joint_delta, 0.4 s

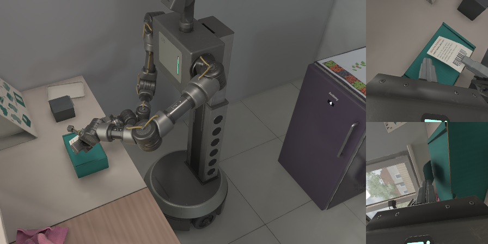R joints 9 1 -58 91 61 -17 89, 551 -57 121, 99 -5 -14, -14 1 -99, 0. L joints 73 17 -91 72 -44 -2 71, 638 11 134, 22 -56 -80, -93 -38 0, 0. Torso joints 775. Base. Camera 854 1274 1457, -39 -61 -69, -86 51 3

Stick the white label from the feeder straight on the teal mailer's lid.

R490498499461492529534500 L485402474411535489508500 B500500500
